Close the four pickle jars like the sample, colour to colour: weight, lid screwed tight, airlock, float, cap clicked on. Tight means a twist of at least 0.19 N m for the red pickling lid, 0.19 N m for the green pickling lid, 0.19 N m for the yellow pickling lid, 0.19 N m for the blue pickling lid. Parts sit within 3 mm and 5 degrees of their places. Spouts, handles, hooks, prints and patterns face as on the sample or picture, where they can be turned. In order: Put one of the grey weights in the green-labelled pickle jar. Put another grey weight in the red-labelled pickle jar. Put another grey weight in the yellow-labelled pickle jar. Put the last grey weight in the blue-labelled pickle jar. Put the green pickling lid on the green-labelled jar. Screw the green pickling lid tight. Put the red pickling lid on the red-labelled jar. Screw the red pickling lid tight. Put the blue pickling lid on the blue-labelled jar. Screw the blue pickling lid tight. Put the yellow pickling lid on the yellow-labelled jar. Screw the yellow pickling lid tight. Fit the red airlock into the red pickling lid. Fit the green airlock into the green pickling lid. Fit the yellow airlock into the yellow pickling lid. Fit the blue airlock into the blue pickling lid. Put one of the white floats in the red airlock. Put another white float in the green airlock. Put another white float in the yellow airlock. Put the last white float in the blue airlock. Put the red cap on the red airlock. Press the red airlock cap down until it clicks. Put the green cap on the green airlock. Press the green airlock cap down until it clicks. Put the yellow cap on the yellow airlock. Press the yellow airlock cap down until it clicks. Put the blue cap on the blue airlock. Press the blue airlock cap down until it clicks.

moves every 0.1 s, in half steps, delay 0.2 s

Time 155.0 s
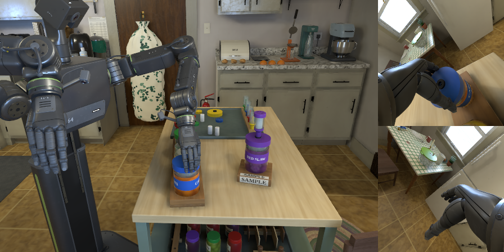C523 R436561370500600500532500405081t513490603i518589604m503590605r489590602l476588586e352514383 L496610443499600502493498600080t512508604i517414605m502414605r489417602l477424591e497538534

L500522504496548500500
L500522504498546500500
L500522504498546502500t504440494i499532502m501522499
L500520504498546502500
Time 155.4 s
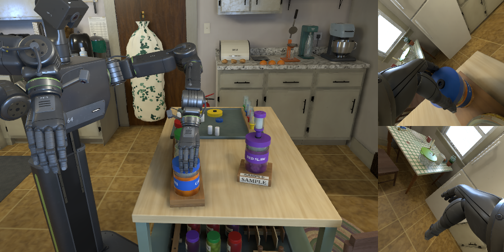C523 R436561371500600500532500405081t513490603i518589604m503590605r489590602l476588586e352514383 L496610443500600501517499599080t512509604i517414605m503414605r489418602l477424591e498543535

L500520504498546502500
L500520504498546502500
L500520504498546502500
L500520506500546502500
